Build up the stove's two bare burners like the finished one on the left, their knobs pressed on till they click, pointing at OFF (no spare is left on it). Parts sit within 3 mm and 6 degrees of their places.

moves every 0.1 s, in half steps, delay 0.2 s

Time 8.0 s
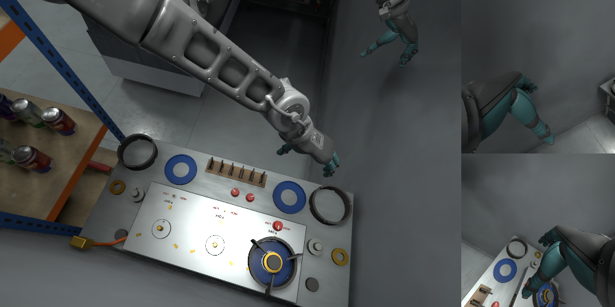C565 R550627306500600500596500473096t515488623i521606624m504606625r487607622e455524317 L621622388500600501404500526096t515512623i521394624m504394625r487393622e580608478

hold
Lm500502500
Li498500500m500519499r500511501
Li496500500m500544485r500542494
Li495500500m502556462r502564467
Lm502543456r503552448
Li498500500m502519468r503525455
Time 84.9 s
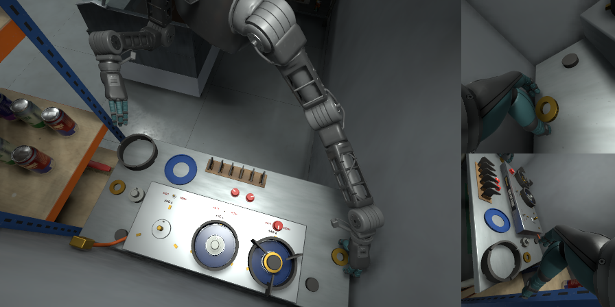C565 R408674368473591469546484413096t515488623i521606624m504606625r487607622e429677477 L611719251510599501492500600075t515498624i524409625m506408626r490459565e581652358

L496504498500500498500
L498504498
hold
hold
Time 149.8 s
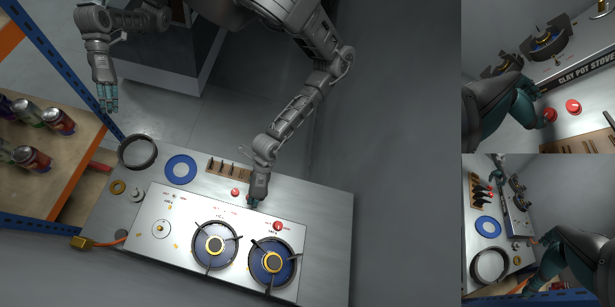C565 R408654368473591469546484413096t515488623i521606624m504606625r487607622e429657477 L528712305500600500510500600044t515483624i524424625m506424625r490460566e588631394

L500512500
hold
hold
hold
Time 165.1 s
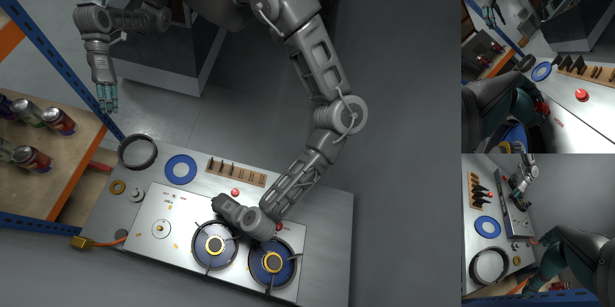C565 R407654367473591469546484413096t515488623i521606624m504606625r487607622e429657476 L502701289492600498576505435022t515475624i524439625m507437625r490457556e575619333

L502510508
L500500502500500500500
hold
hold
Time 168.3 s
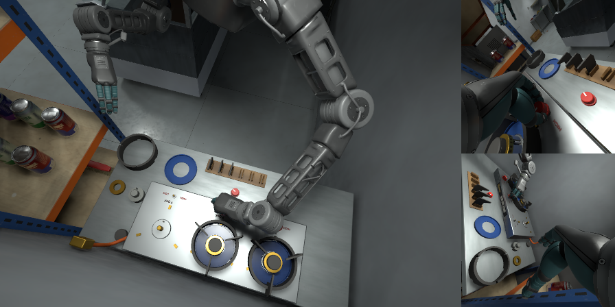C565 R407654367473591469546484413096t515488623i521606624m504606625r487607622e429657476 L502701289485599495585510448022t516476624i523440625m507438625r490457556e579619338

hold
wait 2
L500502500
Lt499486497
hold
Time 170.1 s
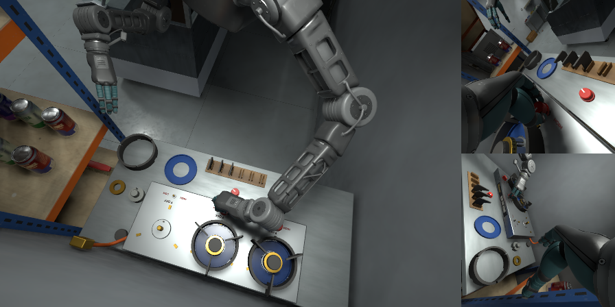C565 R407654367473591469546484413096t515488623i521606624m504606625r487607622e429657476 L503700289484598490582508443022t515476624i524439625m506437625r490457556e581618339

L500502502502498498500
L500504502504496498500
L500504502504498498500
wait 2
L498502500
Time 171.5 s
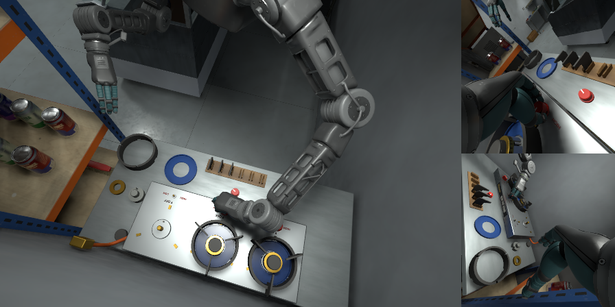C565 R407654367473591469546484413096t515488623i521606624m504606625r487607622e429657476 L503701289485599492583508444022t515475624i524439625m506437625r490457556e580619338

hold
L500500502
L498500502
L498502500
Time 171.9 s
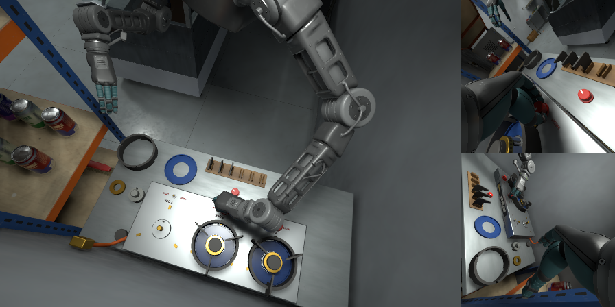C565 R407654367473591469546484413096t515488623i521606624m504606625r487607622e429657476 L503701289485599492583508444022t515476624i523439625m506437625r490457556e581619339

hold
L500504498
L500506498
L500508500
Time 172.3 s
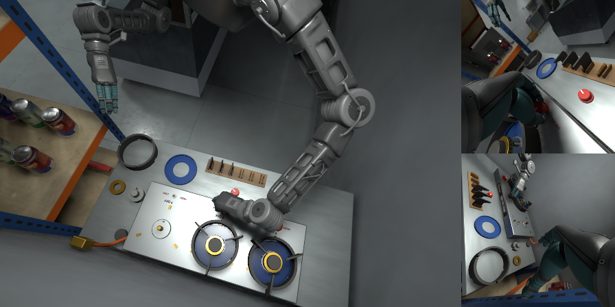C565 R407654367473591469546484413096t515488623i521606624m504606625r487607622e429657476 L503702290485599492583508444023t515476624i523439625m506437625r490457556e580619339

L500510500
L500510500
L500506500
hold
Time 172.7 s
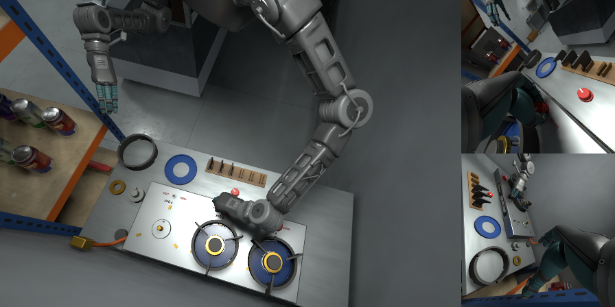C565 R407654367473591469546484413096t515488623i521606624m504606625r487607622e429657476 L503703289485599492583508444023t515476624i523439625m506437625r490457556e579620339

L500502500
hold
Lt500493499i500502500m500505498
Lt500498500i500501500m500502500
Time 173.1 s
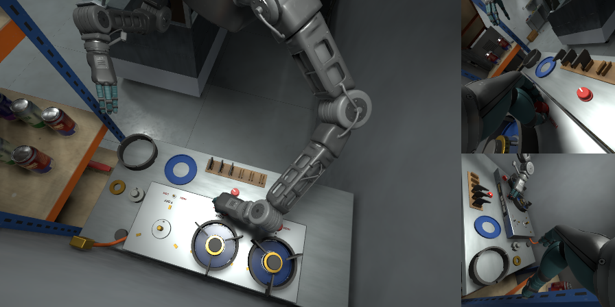C565 R407654367473591469546484413096t515488623i521606624m504606625r487607622e429657476 L503704289485599492583508444022t515476624i523439625m506437625r490457556e579620339

Lt500501500i500499500m500499500
Lt500503500i500497500m500497500
Lt500505500i500495500m500495500
Lt500506500i500489500m500491500r500502504
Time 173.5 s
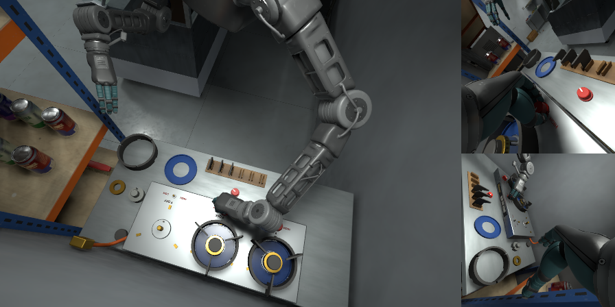C565 R407654367473591469546484413096t515488623i521606624m504606625r487607622e429657476 L503704289485599492583508444024t515476624i523439625m506437626r490457556e579620339

Li500491500m500493500r500503506
Lt500499500m500496500r500502507
Lt500497500i500499500r500501506
Lr500500504
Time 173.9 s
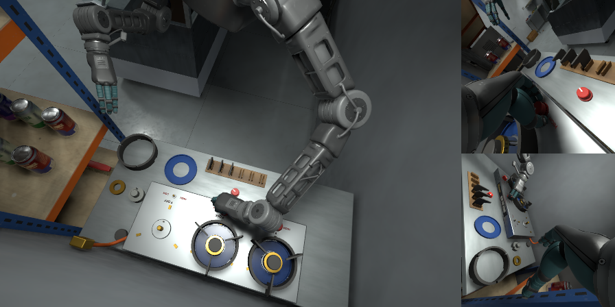C565 R407654367473591469546484413096t515488623i521606624m504606625r487607622e429657476 L503704289485599492583508444038t515482624i523429625m506428625r490458559e579621339

Lr500500503
L500494500
L500488500
L500478500
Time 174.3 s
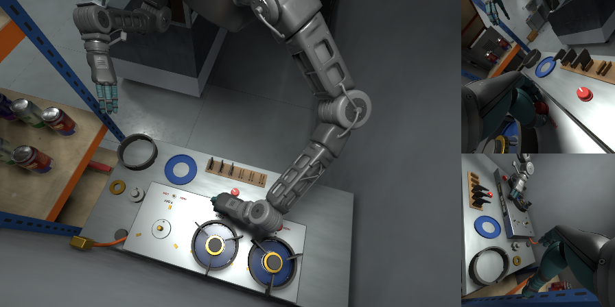C565 R407654367473591469546484413096t515488623i521606624m504606625r487607622e429657476 L503704289485599492583508444036t515479624i523428625m506428625r490459565e579621339

L502472498502500498500
L511478491505498490500
L515488483509498484500
L515496483509500484500
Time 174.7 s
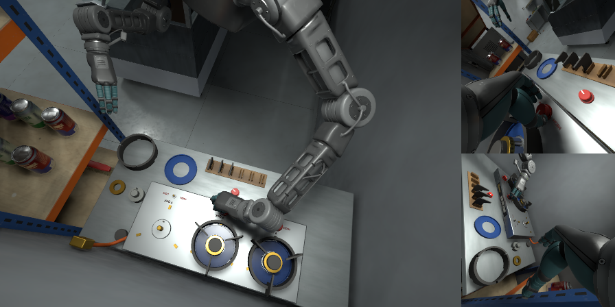C565 R407654367473591469546484413096t515488623i521606624m504606625r487607622e429657476 L503700289486599492583508444036t515479624i523428625m506428625r490459566e581618338

L513500487507500488500
R500500500 L508502494504500492500
hold
hold
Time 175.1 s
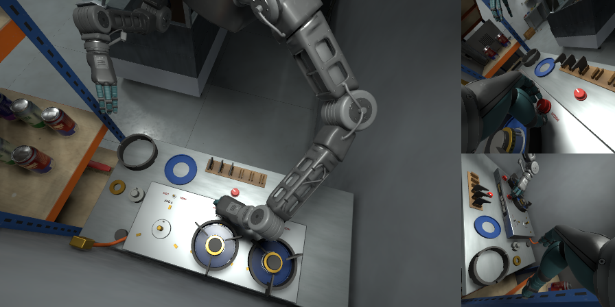C565 R407654367473591469546484413096t515488623i521606624m504606625r487607622e429657476 L507698286496600498584502445036t515479624i523428625m506428625r490459566e578616334

L500500500
L498500500
L492500504
L485500509502500498500
L481504511502500496500
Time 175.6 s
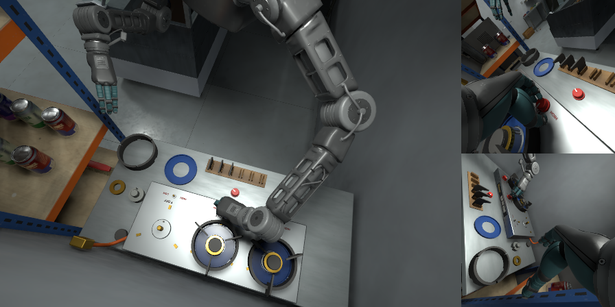C565 R407654367473591469546484413096t515488623i521606624m504606625r487607622e428657476 L507698286497600499584501445036t515479624i523428625m506428625r490459566e578616334

L479508509502500496500
L488516507
L496524504
L500522500
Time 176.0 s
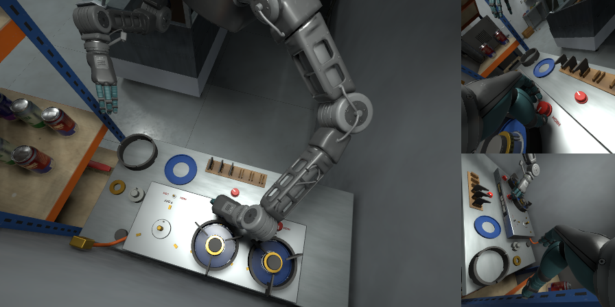C565 R407654367473591469546484413096t515488623i521606624m504606625r487607622e428657476 L504699288500600500584500445036t515479624i523428625m506428625r490459566e576618333

L500516498
hold
hold
hold
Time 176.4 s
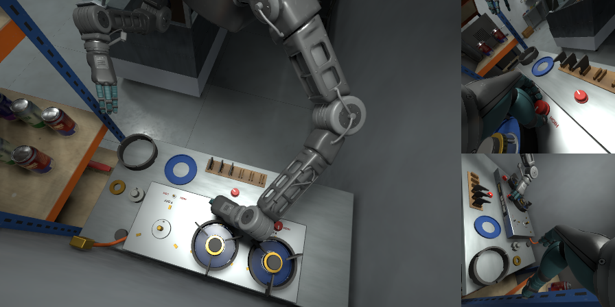C565 R407654367473591469546484413096t515488623i521606624m504606625r487607622e428657476 L503704288500600500584500445036t515479624i523428625m506428625r490459566e574620334

Lt500496500i500504500m500505500
hold
Lt500496500i500504500m500505500
Lt500496500i500504500m500505500
Li500504500m500505500
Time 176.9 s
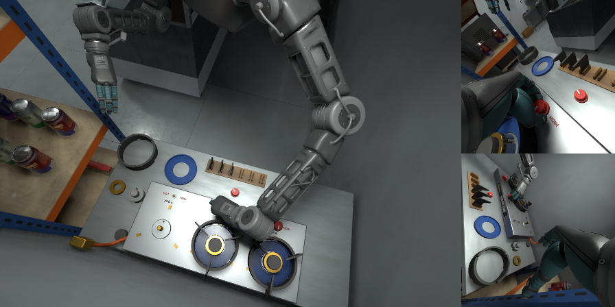C565 R407654367473591469546484413096t515488623i521606624m504606625r487607622e428657476 L503704288500600500584500445030t515476624i523431625m506431625r490459566e574621334

Lt500496500i500505500m500505500
Lt500501500i501500500m500506500
Lt500497500i500501500m500502499
Lt500493498i500502499m500503498r500500498
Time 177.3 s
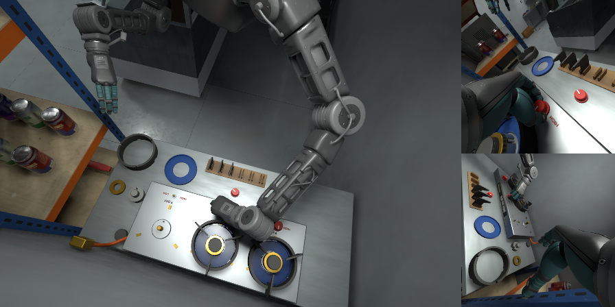C565 R407654367473591469546484413096t515488623i521606624m504606625r487607622e428657476 L503704288500600500584500445025t515475624i524434626m506435626r490459566e574620334

Li499503499r500500497
Lm500504498
Lt500495499r500500497
Lr500500497
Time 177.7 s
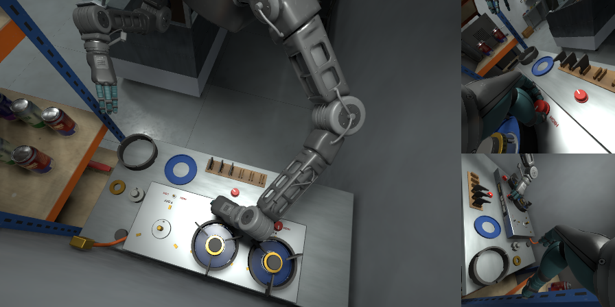C565 R407654367473591469546484413096t515488623i521606624m504606625r487607622e428657476 L503704288500600500584500445024t515474624i524435625m506435626r490459564e574620334

hold
hold
L500500500500508498500
L500500500500516498500
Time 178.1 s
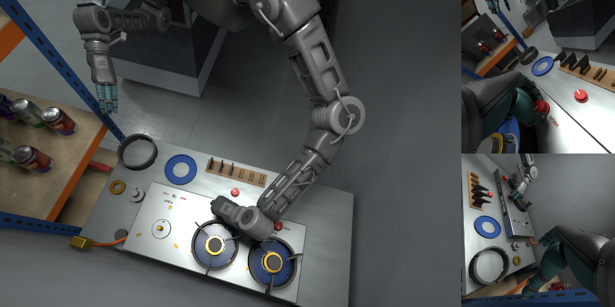C565 R407654367473591469546484413096t515488623i521606624m504606625r487607622e428657476 L503704288500600500584500445024t515474624i524435625m506435626r490459560e574620334

L500500500500514500500
hold
hold
hold
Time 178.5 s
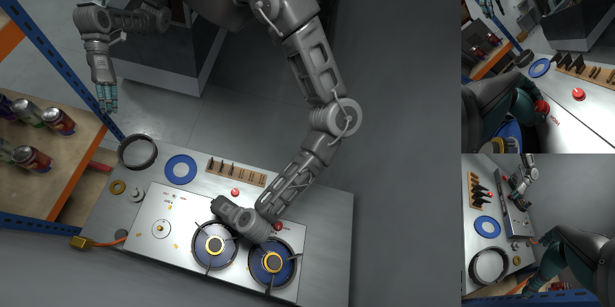C565 R407654367473591469546484413096t515488623i521606624m504606625r487607622e428657476 L503704288500600500579500438024t515474624i524435625m507435626r490459560e572621333

Lt500498500i500501500m500502500
Lt500499500i500500501m500500501
Lt500502500i500498500m500498500
Lt500504500i500496500m500495500
Lt500505499i500495499m500495499
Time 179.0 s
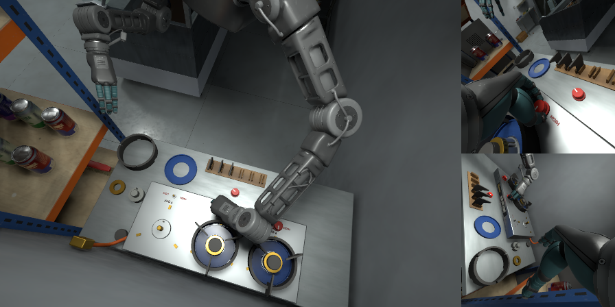C565 R407654367473591469546484413096t515488623i521606624m504606625r487607622e428657476 L503704288500600500579500438025t515475624i524434626m507435626r490459560e572621332

Lt500503500m500494500r500500501
L500500500t500501500i500497500r500500503
Lm500498500r500501504
Lr500500504
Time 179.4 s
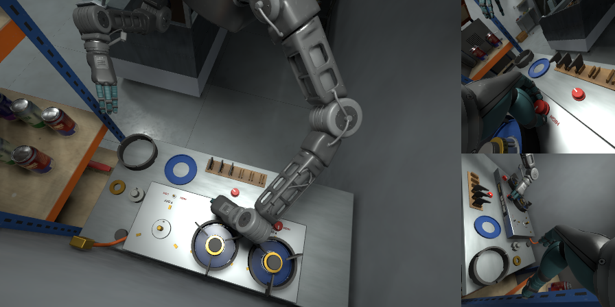C565 R407654367473591469546484413096t515488623i521606624m504606625r487607622e428657476 L503704288500600500579500438034t515479624i524430625m507430625r490459560e572621332

Lr500500503
L500496500
L500492500
L500484500
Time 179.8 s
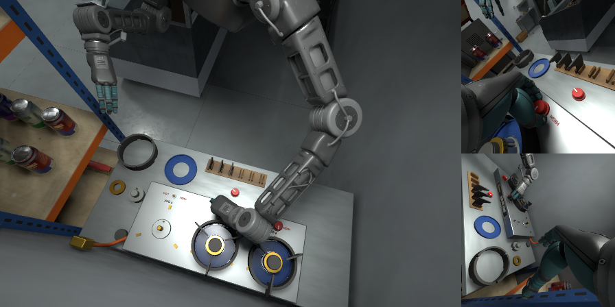C565 R407654367473591469546484413096t515488623i521606624m504606625r487607622e428657476 L503704288500600500579500438036t515479624i524428625m507428626r490460565e572621332

L502476500
L508476494
L517484489
L519492485e504486492
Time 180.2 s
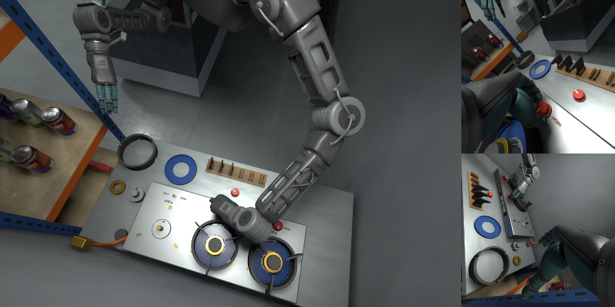C565 R407654367473591469546484413096t515488623i521606624m504606625r487607622e428657476 L503700288500600500579500438036t515479624i524428625m507428626r490460566e574619332

L517498487
L511500491
L504500496
hold
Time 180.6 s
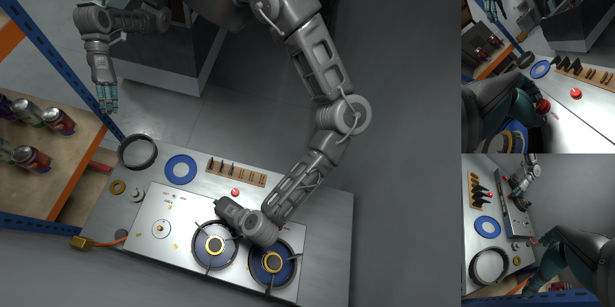C565 R407654367473591469546484413096t515488623i521606624m504606625r487607622e428657476 L507698286500600500579500438036t515479624i524428625m507428626r490460566e575616331

hold
L502502496
L504504494500500498500
L504506496
L502508500
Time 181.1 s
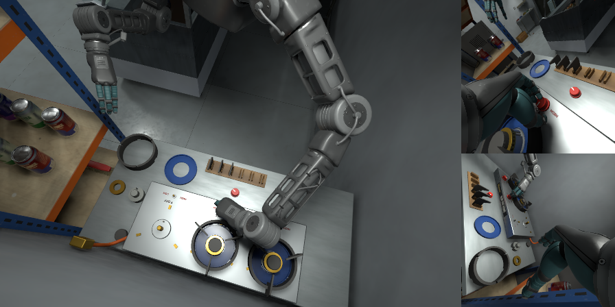C565 R407654367473591469546484413096t515488623i521606624m504606625r487607622e428657476 L508698285500600500579500438036t515479624i524428625m507428625r490460566e575617331

L502514504
L502518504
L502524506i500499500
L503530510
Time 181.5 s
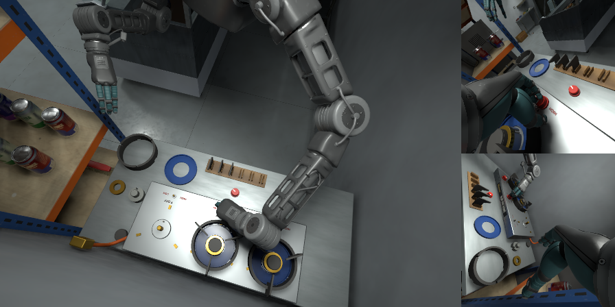C565 R407654367473591469546484413096t515488623i521606624m504606625r487607622e428657476 L508699284501600501579500438035t515479624i524429625m507428625r490460566e574617331

L505536512i500498501m499498501
L505542512i500497502
Li500496502m499496502
L507540510i500495503
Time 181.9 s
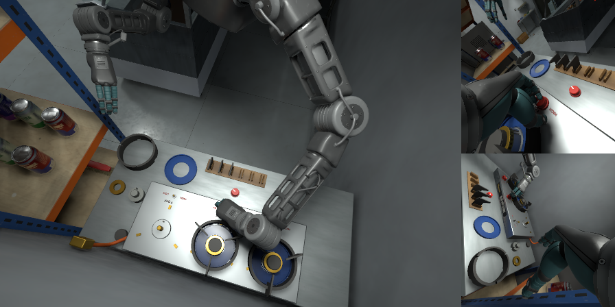C565 R408654367473591469546484413096t515488623i521606624m504606625r487607622e429657476 L508700285499600501579502438034t515479624i524430624m507430624r490460566e574618331

Li500494503m500495503
Li500493503m500494503
hold
L505534510i499492503m500494503
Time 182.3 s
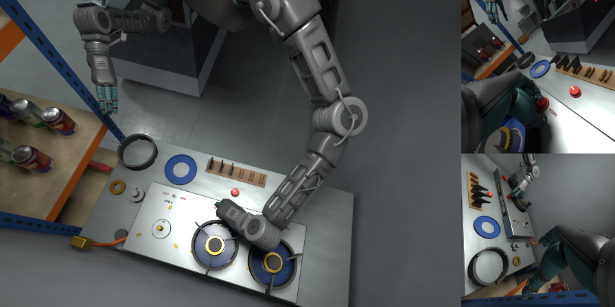C565 R408654367473591469546484413096t515488623i521606624m504606625r487607622e429657476 L507700285498600502578503438033t515479624i524431624m506430624r490460566e573619332

L504524508496498496500m500493503
L500512508i499491503
L492500508498500498500m501494502
L483494513498500498500i500491501
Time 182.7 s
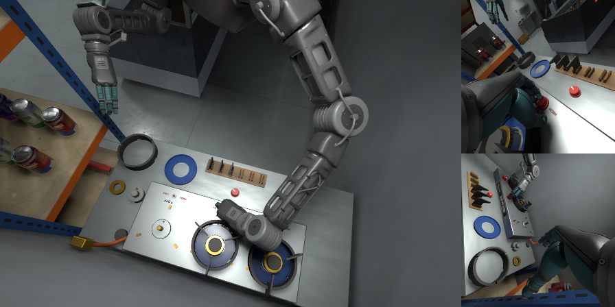C565 R408654367473591469546484413096t515488623i521606624m504606625r487607622e429657476 L508700284498600502579503439035t515479624i523429626m506428626r490460566e574618331

L477492517496500496500i501495500m501498501
L481498513i501504498m500503498
L485510509498500498500i501506498m500505498
L492520508
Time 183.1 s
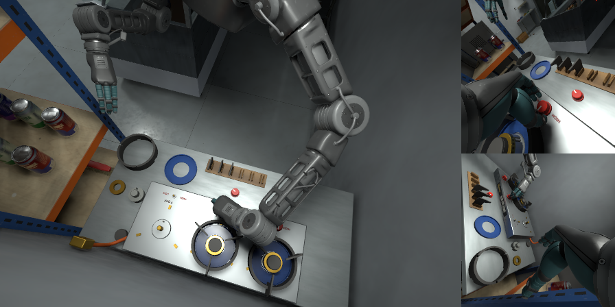C565 R407653367473591469546484413096t515488623i521606624m504606625r487607622e428657476 L505698287500600501579500438042t515479624i523421627m507422627r490460566e574618331

L498524504
L502522500i500501500
L502516498
L500508500
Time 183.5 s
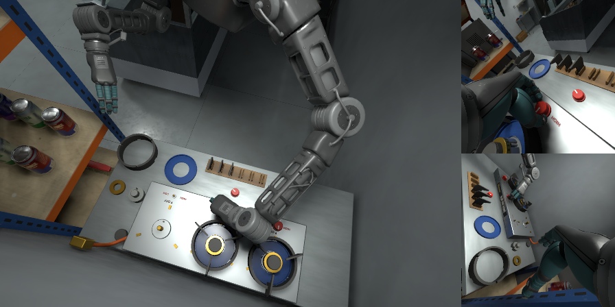C565 R407653367473591469546484413096t515488623i521606624m504606625r487607622e428657476 L503703288501600501579500438037t515479624i524427625m507427625r490460566e573620332

hold
hold
Lt500496500i500505500m500505500
hold
Lt500496500i500505500m500505500
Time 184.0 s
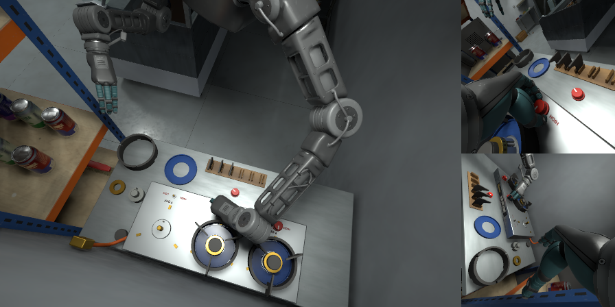C565 R407654367473591469546484413096t515488623i521606624m504606625r487607622e428657476 L503704288501600500579500438036t515479624i524428625m507427625r490460566e572621332

Lt500496500i500505500m500505500
Li500505500m500505500
Lt500501500i500505500m500505500
Li499500500m500506500
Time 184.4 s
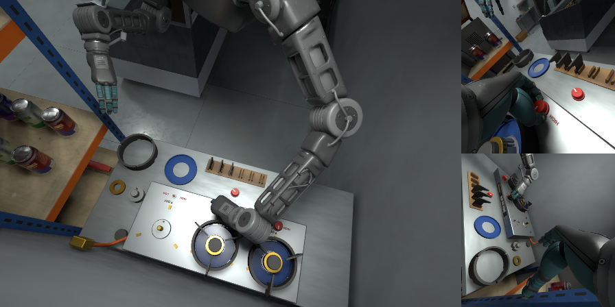C565 R407654367473591469546484413096t515488623i521606624m504606625r487607622e428657476 L503704288501600500579500438026t515474624i524434626m507433626r490460566e572621332

Lt500496499i499502499m500502499
Lt501493499i499502499r500500498
Li500503499r500500497
Lm499503498
Lt500496499r500500497
Lr500499498
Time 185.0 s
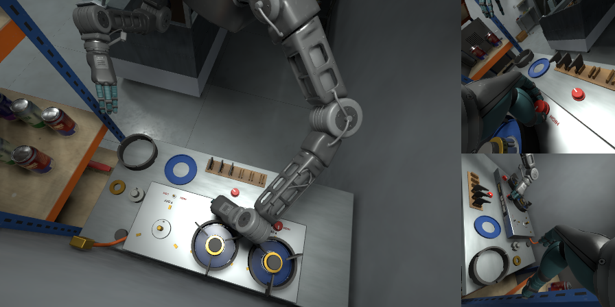C565 R407654367473591469546484413096t515488623i521606624m504606625r487607622e428657476 L503704288501600501579500438025t515474624i524435626m507434626r490460564e572621332

hold
L500498498
L500496498
L500494498
L500494498
L500494498
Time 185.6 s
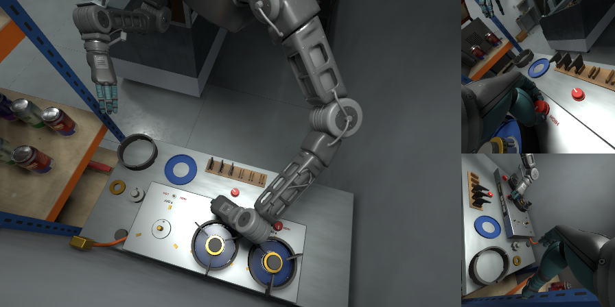C565 R407654367473591469546484413096t515488623i521606624m504606625r487607622e428657476 L503704288501600501579500438025t515474624i524435625m506434625r490459561e572621332

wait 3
L500500500
hold
R500500498 L500498498t500495499i499504499m501502500r500500499
hold
L500500500
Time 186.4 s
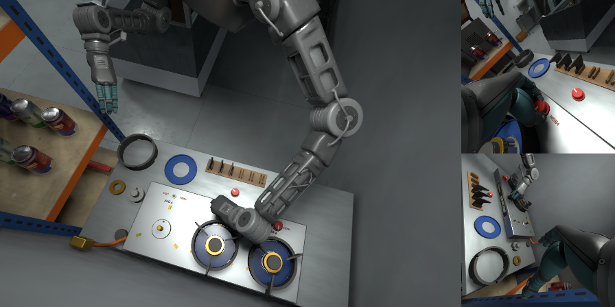C565 R407654367473591469546484413096t515488623i521606624m504606625r487607622e428657476 L503704288501600501579500438024t515474624i524435625m506435625r490459561e572621332

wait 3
Lt500497500i500502500m500501500
L500498498t500499500i500501500
L502496500t500501500i500499500m500499500
L502496500t500503500i500497500m500496500
R500500498 Lt500505500i500495500m500495500
Lt500504500
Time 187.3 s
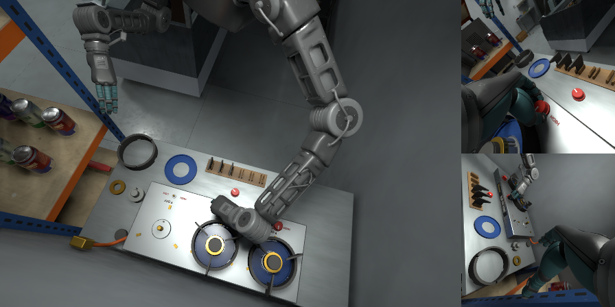C565 R407654367473591469546484413096t515488623i521606624m504606625r487607622e428657476 L503703288501600501579500438026t515475625i524434626m507434626r490459560e572620332

Lt500501500i500496500m500496500r500500502
Lr500501504
Lr500501504
Lr500501503
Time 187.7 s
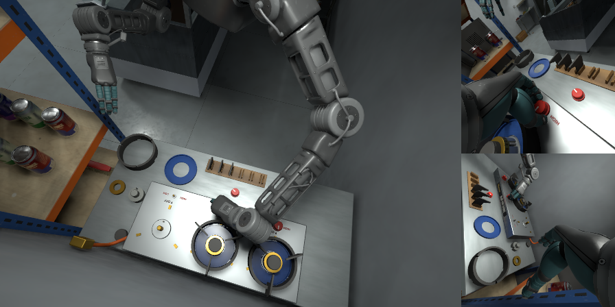C565 R407654367473591469546484413096t515488623i521606624m504606625r487607622e428657476 L503703288501600500579500438035t515479624i524429626m507429626r490459561e572620332

Lr500500502
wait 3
Ri499500500m500491500r500498500
Ri497500500m500470494r500475500
Ri495500500m501447474r501445484
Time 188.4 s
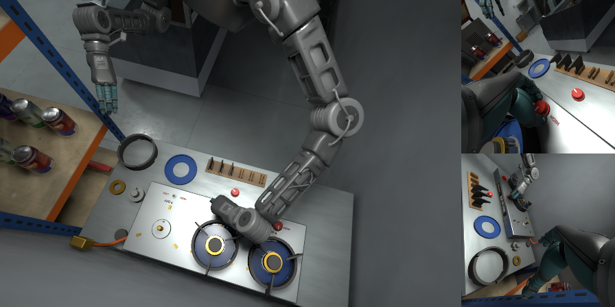C565 R407654367473591469546484413096t515488623i521606624m504606625r487607622e428657476 L503703288501600500579500438036t515478624i524428626m507428626r490460566e572620332

Ri495500500m502448453r502440459
Rm502469456r503460446
Rm501490474r502488463
Rr501498483
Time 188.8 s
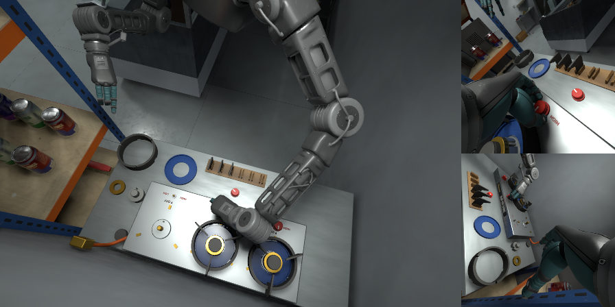C565 R407654367473591469546484413076t515488623i517605624m505554601r488554606e428657476 L503703288501600500579500438036t515478624i524428626m507428626r490460566e572620332

Rm500499498r500500495
hold
hold
Rr500500499
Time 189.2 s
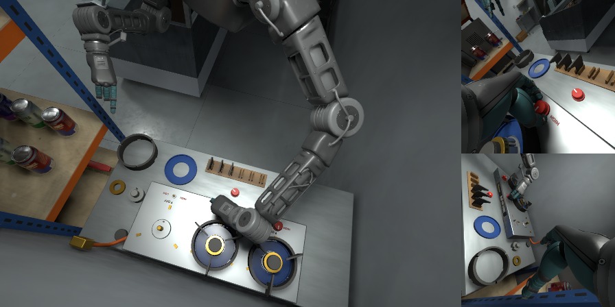C565 R407654367473591469546484413072t515488623i515605624m506544575r490540568e428657476 L503703288501600500579500438036t515478624i524428626m507428626r490460566e572620332

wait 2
L498494500498498500500
L498484502498496502500
L496468506496492502500
L493450512494486504500
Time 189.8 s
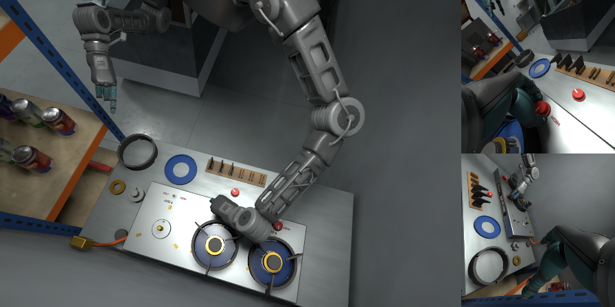C565 R407654367473591469546484413071t515488623i515605624m506543574r490540566e428657476 L503702288501600500579499439036t515478624i524428626m507428626r490460566e573620332

L491430516492480506500
L487416519492476506500
L483408523492474506500e551454527
L483406523490474505500e546480543
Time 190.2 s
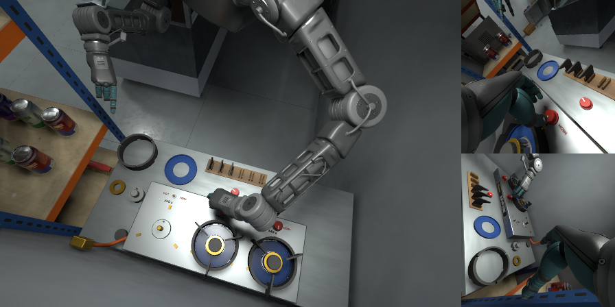C565 R407654367473591469546484413071t515488623i515605624m506543574r490540566e428657476 L501690291498600494586498449036t515478624i524428626m507428626r490460566e581611333

L489416521490476503500
L491428516492480504500
L493446510494484502500
L496466508496490502500
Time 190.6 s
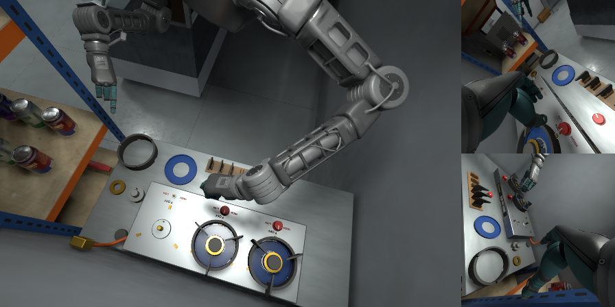C565 R407654367473591469546484413071t515488623i515605624m506543574r490540566e428657476 L498670295497599486594498466036t515478624i524428626m507428626r490460566e591604340

L496482504
L498492502500498500500
L500498500
hold
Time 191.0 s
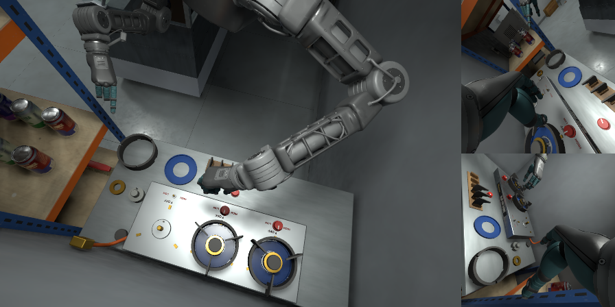C565 R407654367473591469546484413071t515488623i515605624m506543574r490540566e428657476 L497664296497599483596498472036t515478624i524428626m507428626r490460566e593605345

hold
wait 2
R500500502 L500500502 B500500502
B500500508
B500500517
